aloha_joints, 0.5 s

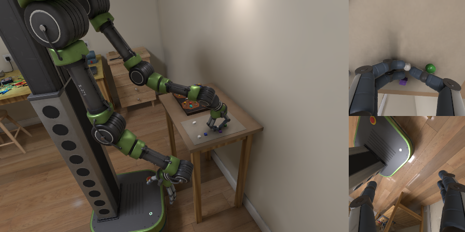R joints 17 0 57 15 -112 24, 257 -248 631, -29 8 -95, 73 -63 -28, 126, tips 0 -75 146, 12 74 147, -12 74 147. L joints -30 25 57 -32 -54 -125, 607 -30 783, 1 0 -100, 98 21 1, 6, tips 0 13 129, 12 -12 131, -12 -10 130. Torso joints 675. Base. Camera 329 -868 1505, 5 81 -58, 99 -12 -9
[-0.527, 0.436, 0.990, -0.564, -0.942, -2.182, 0.05, 0.000, 0.013, 0.129, 0.012, -0.012, 0.131, -0.012, -0.010, 0.130, 0.298, 0.001, 0.998, 0.265, -1.951, 0.414, 1.00, 0.000, -0.075, 0.146, 0.012, 0.074, 0.147, -0.012, 0.074, 0.147, 0.675, 0.000, 0.000, 0.000]

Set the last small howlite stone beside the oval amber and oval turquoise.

[-0.526, 0.427, 1.028, -0.550, -0.969, -2.203, 0.04, 0.000, 0.012, 0.129, 0.012, -0.010, 0.131, -0.012, -0.009, 0.131, 0.298, 0.000, 1.000, 0.265, -1.951, 0.414, 1.00, 0.000, -0.075, 0.146, 0.012, 0.074, 0.147, -0.012, 0.074, 0.147, 0.675, 0.000, 0.000, 0.000]
